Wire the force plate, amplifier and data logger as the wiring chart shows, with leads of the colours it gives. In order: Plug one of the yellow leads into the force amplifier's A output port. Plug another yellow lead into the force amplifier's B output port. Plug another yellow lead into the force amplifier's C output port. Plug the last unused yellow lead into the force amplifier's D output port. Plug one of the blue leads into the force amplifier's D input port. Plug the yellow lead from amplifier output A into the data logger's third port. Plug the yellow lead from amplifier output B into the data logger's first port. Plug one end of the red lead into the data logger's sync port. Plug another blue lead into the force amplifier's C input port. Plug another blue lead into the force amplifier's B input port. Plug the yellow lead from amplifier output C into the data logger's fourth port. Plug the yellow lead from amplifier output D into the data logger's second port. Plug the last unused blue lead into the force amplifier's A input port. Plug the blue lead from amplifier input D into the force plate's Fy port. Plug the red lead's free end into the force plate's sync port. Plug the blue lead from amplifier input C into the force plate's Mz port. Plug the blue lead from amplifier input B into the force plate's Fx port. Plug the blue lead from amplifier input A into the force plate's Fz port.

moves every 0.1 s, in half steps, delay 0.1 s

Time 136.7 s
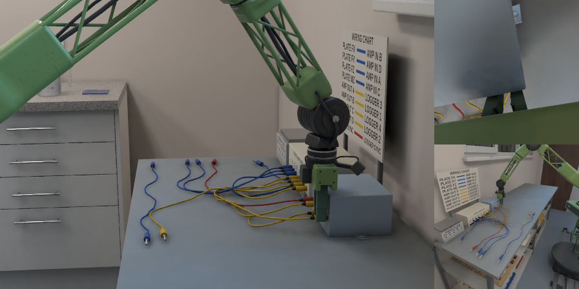C513 R555631614499600500506500400012e487478589

hold
hold
hold
hold
hold
R488476500500504500500
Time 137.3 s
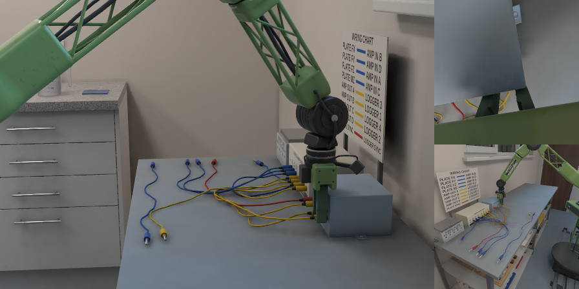C513 R555631614500600500506500400024e486478589

R472454499500512500500
R433446500500532500500
R399460502500550500500
R377476503500558500500
R373490502499560502500
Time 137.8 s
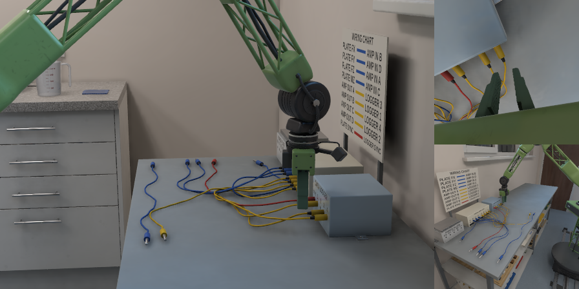C513 R542622614500600500484500401024e477466589

R373500502499560502500
R370500503500560500500
R371498501500560500500
R373500502501560503500
R373502502501560503500
